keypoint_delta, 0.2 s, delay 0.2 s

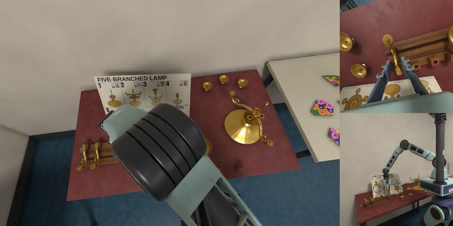R -202 752 184, 0 100 -1, -99 0 -12, 32. Base. Camera 814, -4 90 43, 100 4 0

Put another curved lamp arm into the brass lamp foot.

R500500499470500497531500504
